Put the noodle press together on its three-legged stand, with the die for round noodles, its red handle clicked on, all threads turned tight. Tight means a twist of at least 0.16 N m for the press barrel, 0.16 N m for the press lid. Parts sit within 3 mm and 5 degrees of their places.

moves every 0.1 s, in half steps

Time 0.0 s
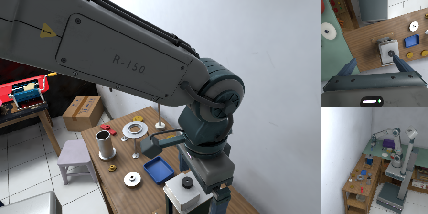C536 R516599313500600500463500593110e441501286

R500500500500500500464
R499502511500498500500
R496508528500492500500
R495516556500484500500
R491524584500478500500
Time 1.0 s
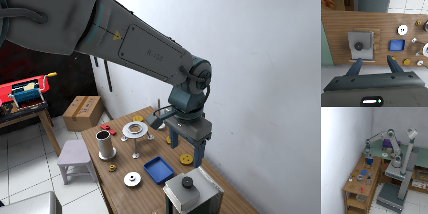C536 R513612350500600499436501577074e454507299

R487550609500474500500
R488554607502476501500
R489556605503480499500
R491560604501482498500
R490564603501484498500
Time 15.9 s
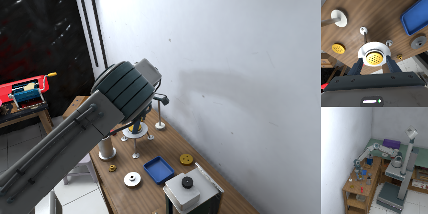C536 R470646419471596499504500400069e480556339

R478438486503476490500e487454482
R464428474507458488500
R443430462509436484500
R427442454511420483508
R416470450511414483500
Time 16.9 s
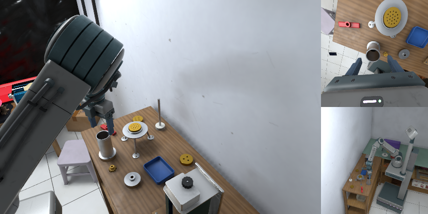C536 R441636404499600500587501451077e470534332

R495524497502492496500
R500514500
R500506500
hold
hold
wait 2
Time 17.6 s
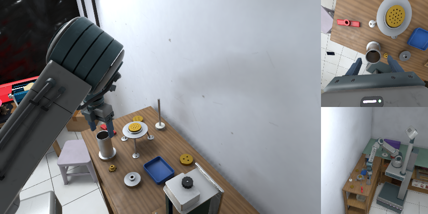C536 R441639404500600500588500453077e470535334

R496512503
R495526504
R497538505
R501540503
R500534500
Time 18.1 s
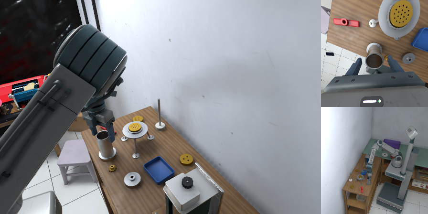C536 R441647405500600500588500452077e470539337

R501524498
R501516498
R500510500
hold
hold
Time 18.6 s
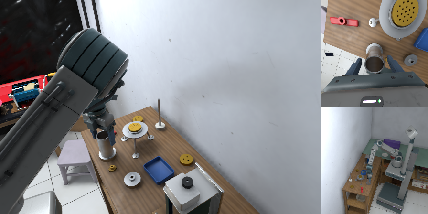C536 R440650405500600500588500452077e470541339

hold
R501500498500500500460
R501500498500500500460
R500500500500500500460
R500500500500500500460
R500500500500500500490
R500500500500500500490
R500500500500500500490
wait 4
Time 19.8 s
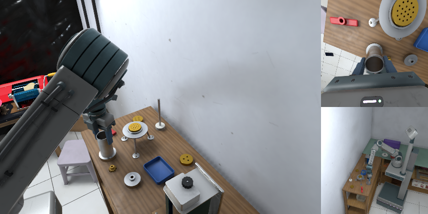C536 R441650404500600500588500452052e470541338

R500478500
R502452501
R507418504500496500500e501468469
R514394508500490500500e502466462
R533386518500482500500
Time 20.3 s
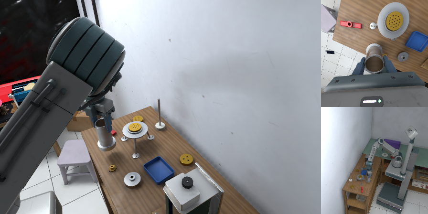C536 R443632406500600500590500457052e470535333

R551392527500474500500
R574414540500468500500
R589438550500466500500
R589472550500472500500
R579498543500478500500
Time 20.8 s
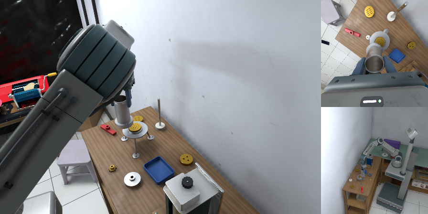C536 R463616416500600500598500481052e474537331

R556516530500484500500
R535522519
R516520509501496498500
R505514503
hold
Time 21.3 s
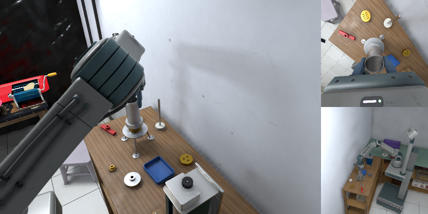C536 R470621419501600500599499487052e477543334

hold
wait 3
R500508500501500503500
R500518500
R500522500
R498516499
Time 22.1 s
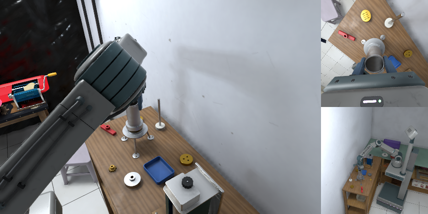C536 R470624420499600500599501487052e478545334

R498512499
R500510500
R500510500
R500506500
hold
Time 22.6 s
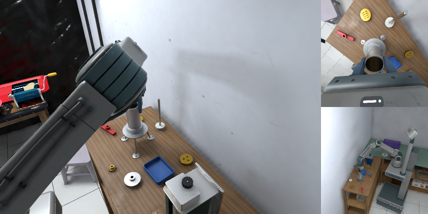C536 R470627420500600500599500487052e478546335

hold
R500502500500532500500
R500504500500566500500e492492502
R500504500500594500500
R500504500500608500500
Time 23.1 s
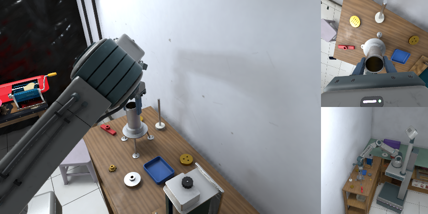C536 R470627420499600500581501442052e476544335

R500504500501616498500
R500504500501618498500
R498502499501618498500
R498502499501618498500
R498502499500618500500e473482508
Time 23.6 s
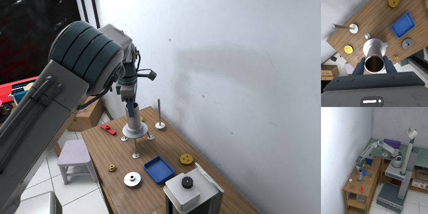C536 R470627420500600501502501400052e468537337

R497502501500618500500
R497502501500618500500
R497502501501618498500
R497502501501618498500
R497502501500618500500
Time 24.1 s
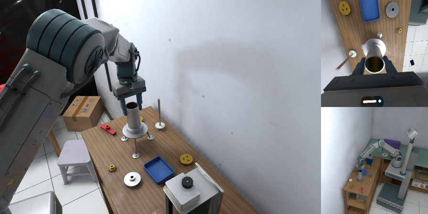C536 R470628419500600501409500458052e461533339

R497502501498616499500
R499502502498616499500
R498502504498618499500
R498502504500618500500
R498502504500618500500
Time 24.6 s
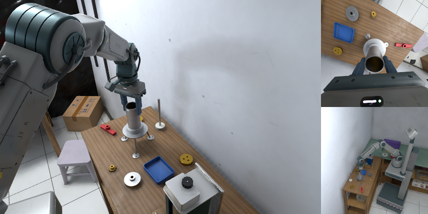C536 R470628419500600500418500557052e452530342

R498502504500616500500e474496511
R498500504498616499500
R498500504498618499500
R500500504498618499500
R500500504498616499500
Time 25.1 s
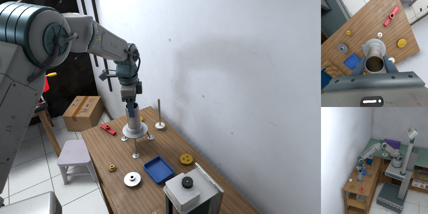C536 R470628419499600500507500600052e445529345

R500500504498616499500
R500500504498618499500
R500500504498618499500
R500500504499618502500
R500500504499616502500
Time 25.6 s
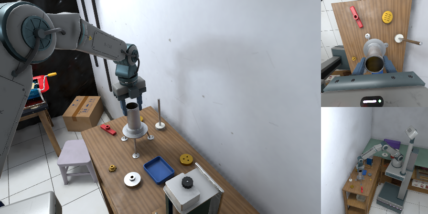C536 R470628419500600500585500553052e437529347

R501500503499614502500
R501500503499602502500
R501500503499586502500
R499500502499552502500
hold
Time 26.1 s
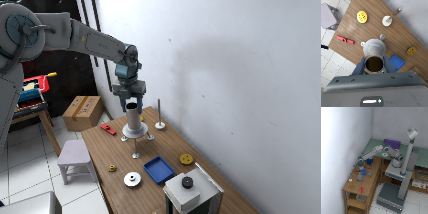C536 R470628419500600501597500475052e430530350

hold
hold
R501500503499500502518
hold
hold
R498502499499498502500
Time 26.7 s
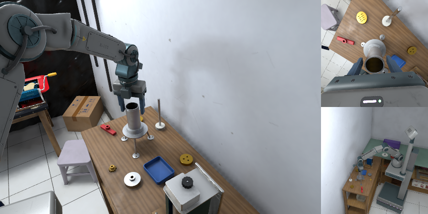C536 R470628420500600500597500474070e430530350

R498500499500482500500
R498500499500452500500
R499500497500420500500
R499500497500398500500
R499500497500386500500
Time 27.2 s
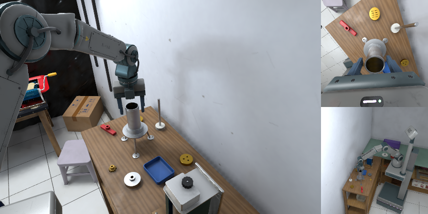C536 R469629420500600500597500524070e434529349

R499498497500384500500e538496484
R501498498500384500500
R501500498500382500500
R499500497500382500500
R499500497500382500500
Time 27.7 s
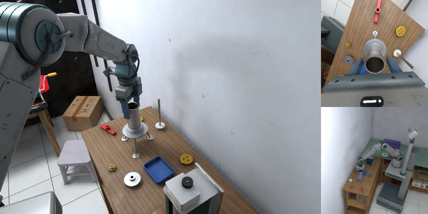C536 R469629419500600500529500596070e442529345

R501500498500384500500
R501500498499384502500
R501500498499382502500
R503500499500382500500
R503500499500384500500
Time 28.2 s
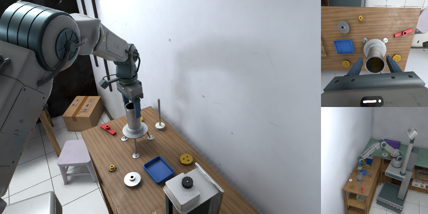C536 R470628419500600500432500573070e450530342

R500500500500384500500
R502500501500382500500
R500500500500382500500
R500500500499384502500
R500500500499384502500
